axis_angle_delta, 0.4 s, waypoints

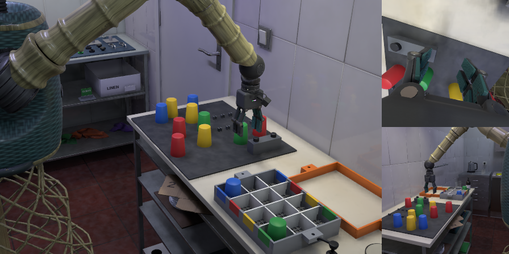R 825 -145 122, 0 0 -100, -98 -21 0, 67. Base. Camera 227 -1512 841, 25 87 -44, 96 -27 1

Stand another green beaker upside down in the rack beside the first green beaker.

position: 2.4 11.5 0.0; rotation: 0.80 -0.58 -0.15 0.3
base: 0.0 0.0 0.0
